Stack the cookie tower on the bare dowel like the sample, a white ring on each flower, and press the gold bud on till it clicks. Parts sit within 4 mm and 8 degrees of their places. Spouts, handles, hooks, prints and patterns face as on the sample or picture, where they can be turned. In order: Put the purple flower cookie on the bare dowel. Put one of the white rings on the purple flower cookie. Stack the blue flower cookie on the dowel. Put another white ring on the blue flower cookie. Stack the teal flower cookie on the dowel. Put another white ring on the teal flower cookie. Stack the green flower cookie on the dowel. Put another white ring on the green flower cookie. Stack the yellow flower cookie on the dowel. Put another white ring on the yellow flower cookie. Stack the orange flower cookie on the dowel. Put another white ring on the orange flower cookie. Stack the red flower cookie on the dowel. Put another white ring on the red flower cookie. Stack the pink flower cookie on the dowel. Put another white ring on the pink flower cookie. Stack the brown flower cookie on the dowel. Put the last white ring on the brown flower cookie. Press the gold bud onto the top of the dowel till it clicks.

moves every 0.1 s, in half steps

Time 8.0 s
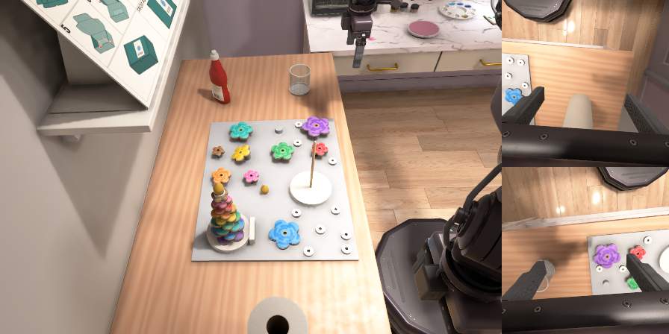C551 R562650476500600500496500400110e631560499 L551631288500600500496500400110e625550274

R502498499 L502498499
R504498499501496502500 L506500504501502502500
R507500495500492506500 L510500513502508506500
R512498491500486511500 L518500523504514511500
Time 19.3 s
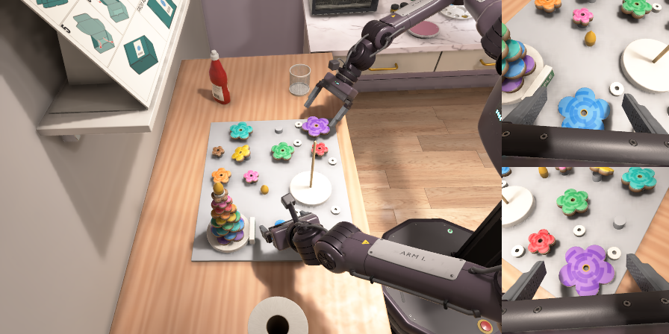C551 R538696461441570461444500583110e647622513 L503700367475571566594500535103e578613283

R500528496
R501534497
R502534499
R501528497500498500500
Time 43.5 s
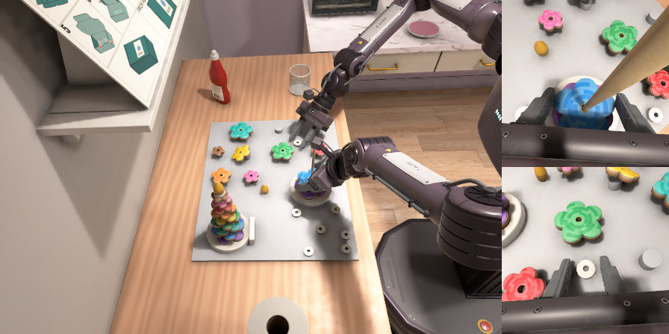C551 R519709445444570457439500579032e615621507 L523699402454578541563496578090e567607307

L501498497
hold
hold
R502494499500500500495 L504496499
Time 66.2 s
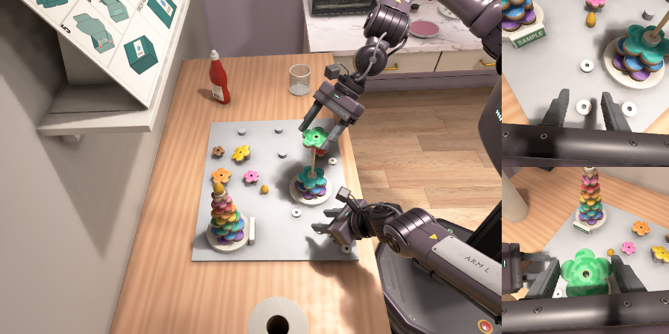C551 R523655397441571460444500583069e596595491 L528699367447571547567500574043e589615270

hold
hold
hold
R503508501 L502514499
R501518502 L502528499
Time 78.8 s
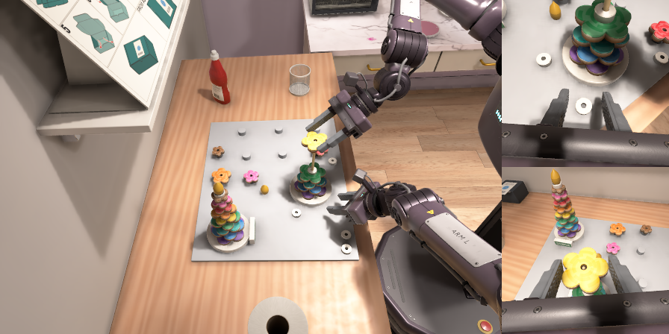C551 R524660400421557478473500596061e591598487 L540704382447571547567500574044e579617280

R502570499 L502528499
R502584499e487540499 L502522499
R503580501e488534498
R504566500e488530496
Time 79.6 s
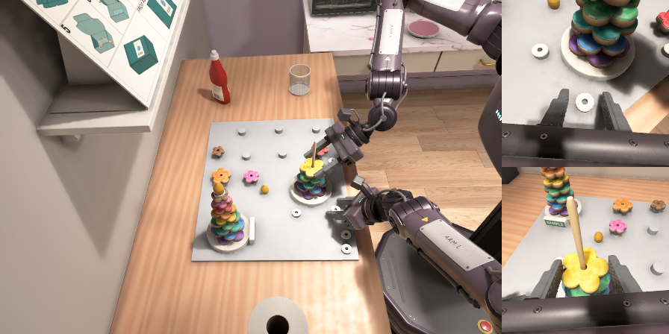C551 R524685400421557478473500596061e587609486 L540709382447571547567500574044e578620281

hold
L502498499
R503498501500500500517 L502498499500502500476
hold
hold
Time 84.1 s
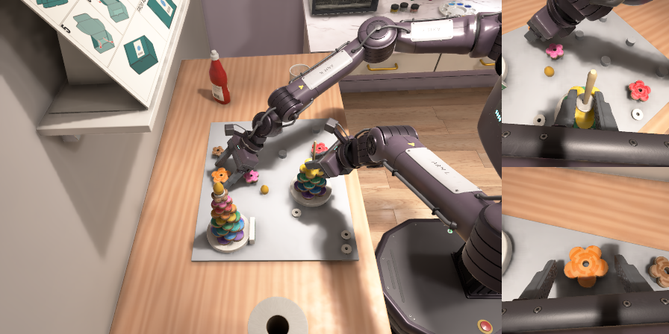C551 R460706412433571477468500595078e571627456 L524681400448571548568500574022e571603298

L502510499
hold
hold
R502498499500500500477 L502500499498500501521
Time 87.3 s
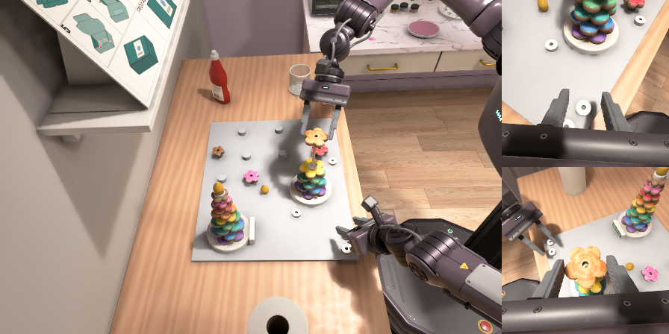C551 R526655399476571433406500534056e601597496 L544699362467571562588500547043e602618260

hold
hold
R502506499 L502512499
R500518500e493498494 L502526499
R500530500 L502534499
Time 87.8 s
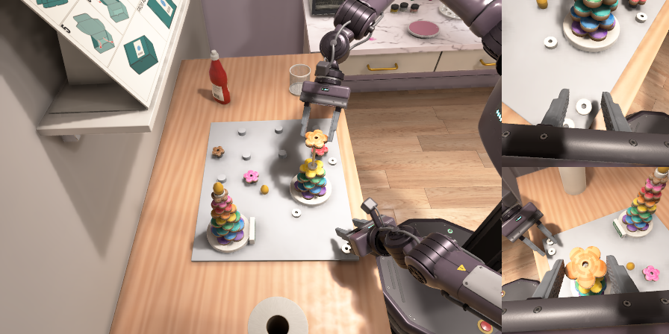C551 R526658399476571433406501534056e600597495 L544702362467571562588500547043e602619261

R500538500 L501532502501502502500
R503560501 L503528501
R503574501 L502522499
R503568501 L502512499
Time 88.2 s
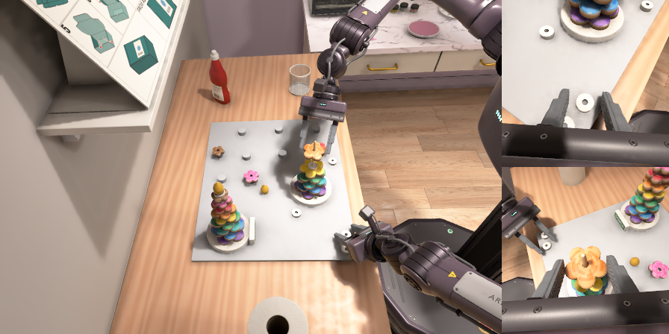C551 R526670399476571433406501534056e598601495 L544709362467570563589500546043e600621262

R503556501
R502538499
R502522499
R503510501
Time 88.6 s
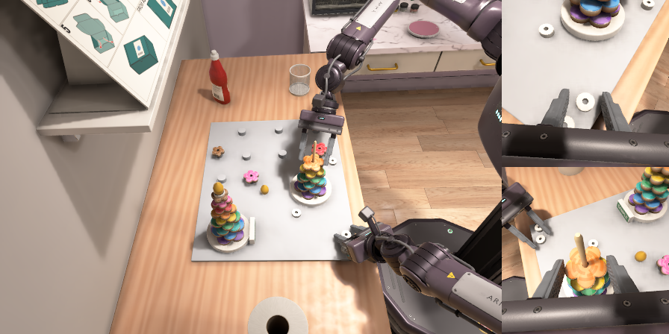C551 R526680399476571433406501534056e596605494 L544709362467571563589500546043e600622262

hold
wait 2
R502498499500500500518 L503498501500500500477
hold
hold
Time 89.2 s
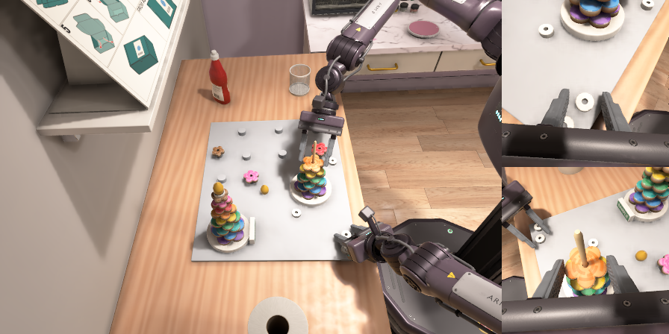C551 R526680399476571433406501534056e596605494 L544709362467571563589500546036e599622262

R503498501
hold
hold
R505494507 L502490499
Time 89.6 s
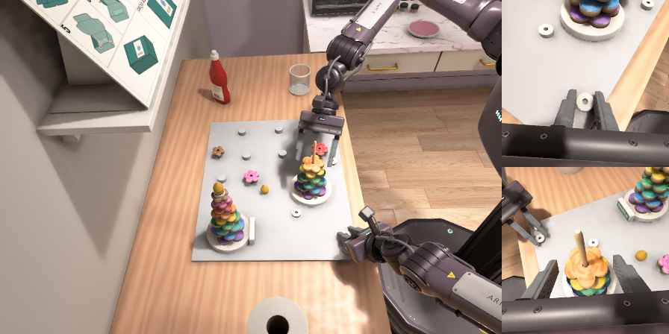C551 R526680399476571433406501534074e596605494 L544709362467571563589500546024e599622262

R510486520 L500472500500500500495
R515484537501502502500 L497446508
R520488552501504502500 L494420522500498500500
R526508565500506500500e547506531 L486410536e479464513
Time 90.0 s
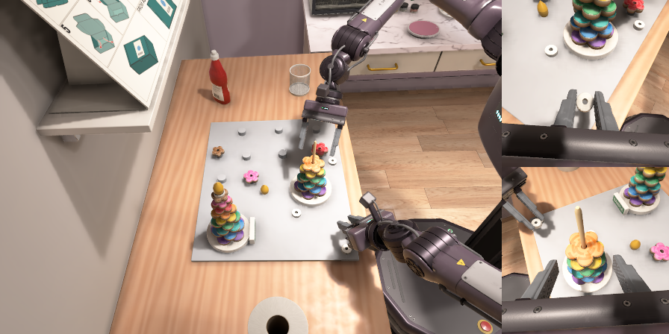C551 R529678408474571434407500536074e603605499 L543696365467570563588500547023e601618261

R526534576499512498500e553524535 L479410549500498500500e465460525
R524550577500514500500e554540534 L475414557500496500500e456462535
R524554577500514500500 L475416557e458462536
R523548568500512500500 L474414555500498500500e459458542
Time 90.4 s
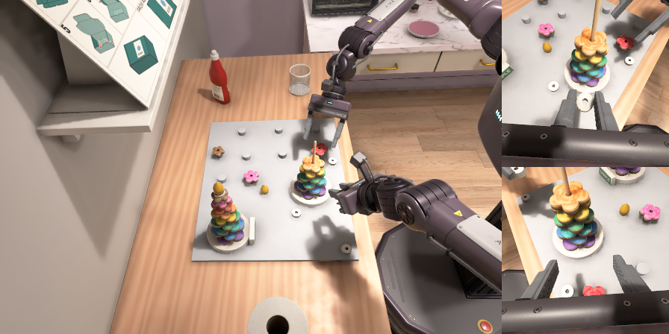C551 R534689426468571437411500546074e615612507 L537677377466571562587500549023e593609267

R520540557500510500500e541530518 L476412554500496500500
R514530542501508502500 L474414555
R511520528500506500500 L474420560501496502500
R507508512 L473436562
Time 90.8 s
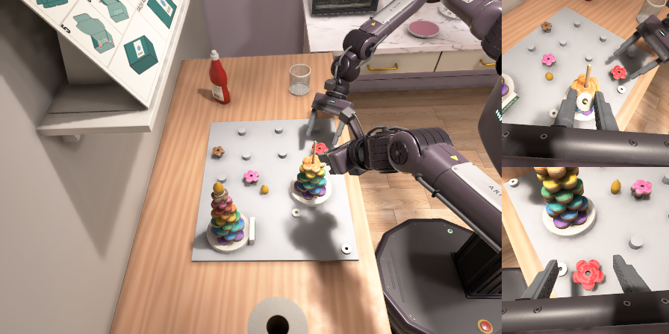C551 R536695434464570438414500550074e623617510 L530659391463571561586500551023e585600277

R504502505 L472460560500498500500
R502500499 L475480551500498500500
L483494534
L492500518
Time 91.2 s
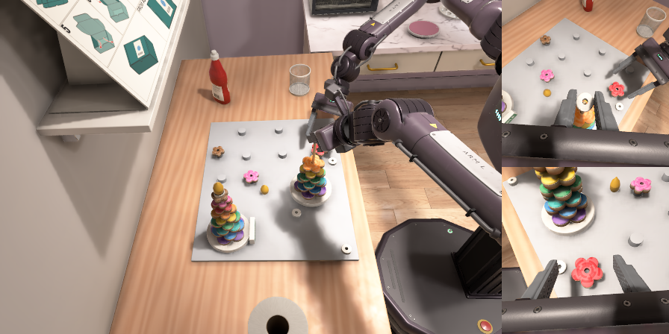C551 R536695434465570438414500550074e624617510 L525655401463571560585500552023e578596288

L500500504
hold
hold
hold
L502498499
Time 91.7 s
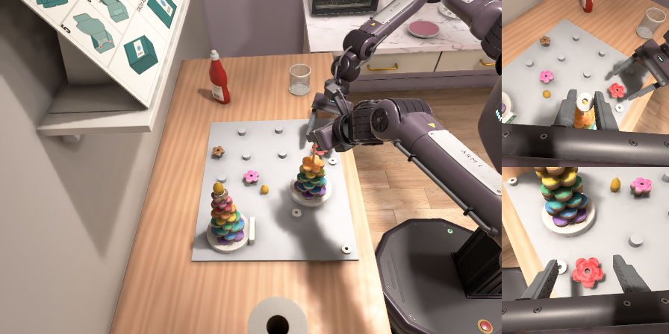C551 R537695434465570439414500550074e624617510 L525655401463571560585500552023e577597289

R502500499502502499496 L502500499
R502512499503504501500 L501506497
R501524497501504502500 L500516496
R501532497500504500500 L500526496e495508504
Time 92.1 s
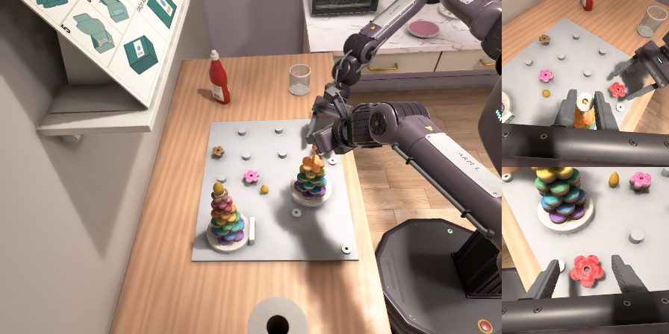C551 R536699434463571440415500552070e623618510 L525658401463571560585500552023e577597289

R500534500 L501536497
R500530500 L502554499
R502520499 L502568499
R502510499 L502562499
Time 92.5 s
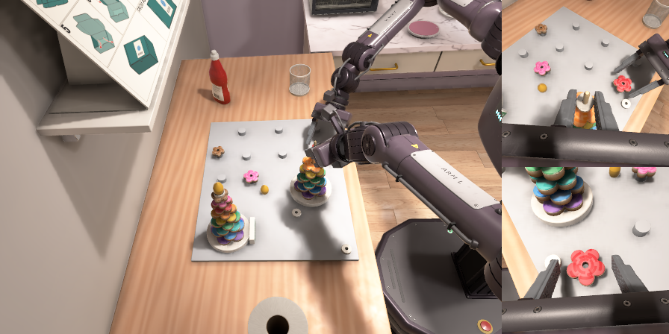C551 R536705434463571440415500553070e621619510 L525671401463571560585500552023e575602290

R502502499 L502550499
L502534499
L502520499
L502508499
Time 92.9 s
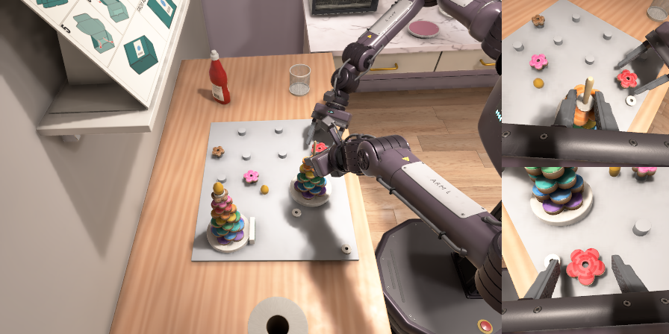C551 R536705434463571440415500553070e621619509 L525678401463571560585500552023e574607290

L502502499
hold
hold
R502498499500500500476 L502500499500498500521
hold
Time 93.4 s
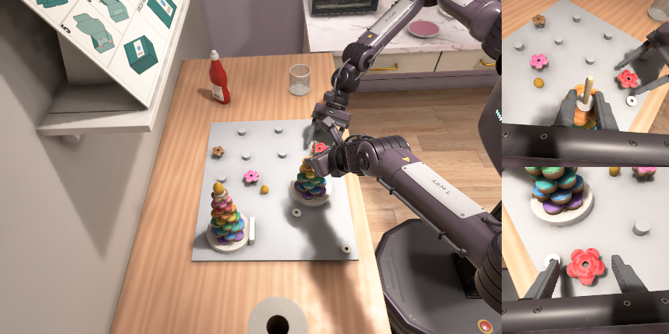C551 R536705434463571440415500553070e621619510 L525678401462571560585501553023e574607290

hold
hold
hold
hold
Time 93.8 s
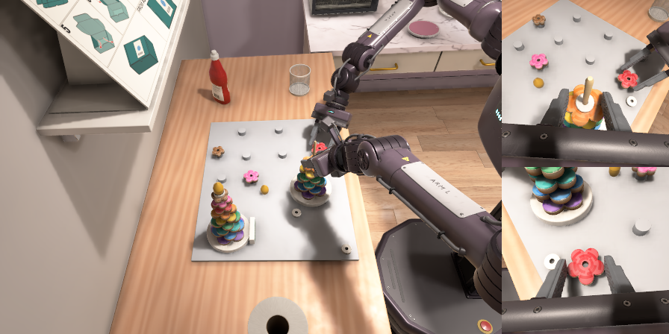C551 R536705434463571440415500553050e621619510 L525678401462571560585500553044e574607291

R501488497 L505494491
R501470497500500500495 L513484478
R500446494500502500500 L521480460e523486465
R498420484500506500500 L528490440500496500500
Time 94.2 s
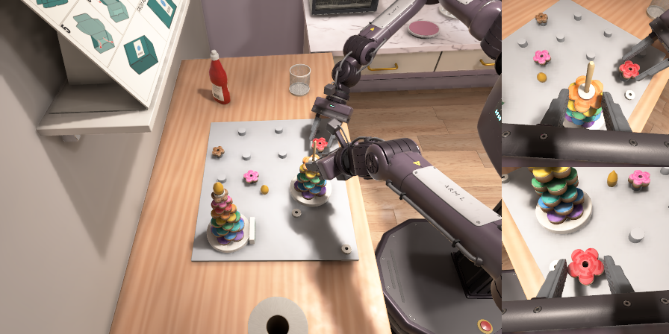C551 R536697434462571441416500554049e623618510 L528675395462571560585501553044e577605286

R493406472500512500500 L531512426500490500500
R492404462500516500500 L530536417500486500500
R488404458500518500500e485472495 L528550412500484500500
R487404456502518499500 L526554413502484499500
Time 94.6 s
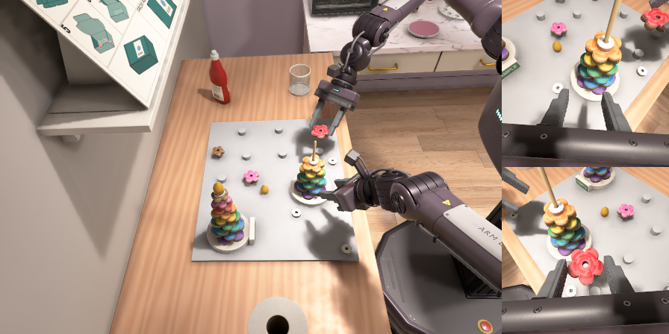C551 R534675426455571446423500564049e624614510 L534684377456571555578500562044e587609272

R487406456502516499500 L526554413502484499500
R488408453500516500500 L528554414500484500500
R485420446500520500500 L527548421500484500500
R481440436500526500500e433448462 L523542433500486500500
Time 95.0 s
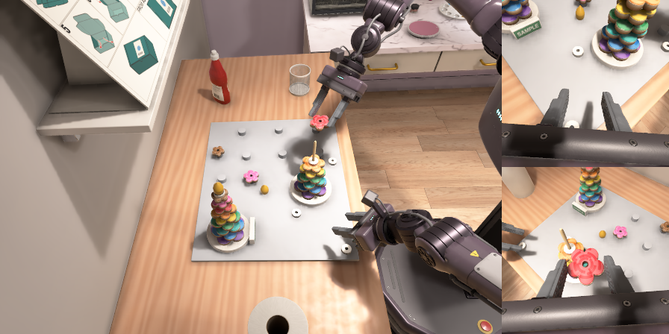C551 R530657414448571453434500575049e615606506 L540695359449570550570500571044e602617260

R477464432501526502500e428448453 L516532448500490500500
R480490433501518502500 L510520466500494500500
R484502444498512501500 L508512482
R491504461 L504504494
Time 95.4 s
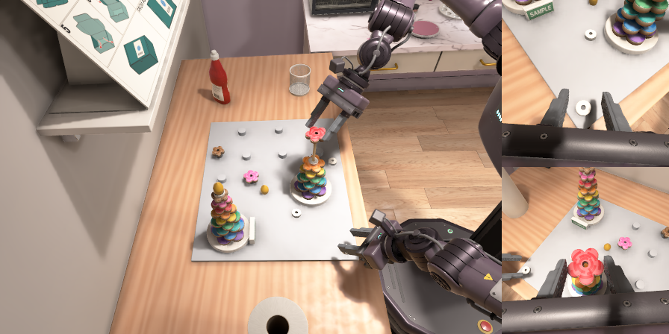C551 R526655400442571461444500583049e601597496 L542700352448570548567500574044e610620256

R496502480500504500500
R502500493500502500500
hold
hold
hold
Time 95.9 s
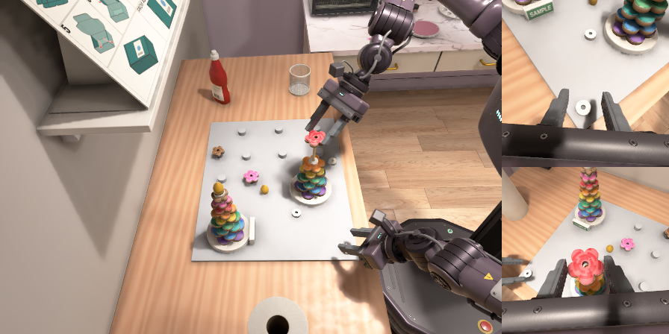C551 R526655399441571461445500583049e598596493 L542699352448570548567500574044e611620256

hold
R501498504
hold
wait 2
R503508503 L502512499
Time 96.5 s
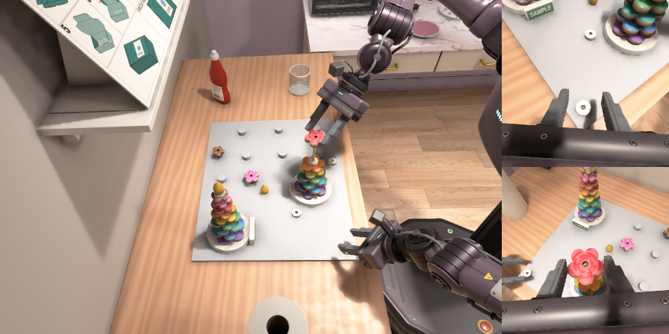C551 R526655399441571461445500583049e598596493 L542699352448570548567500574044e611620256

R503516503 L500528500
R503524501 L501534502
R503532501 L501532502498500501500e488520507
R503548501 L502528499
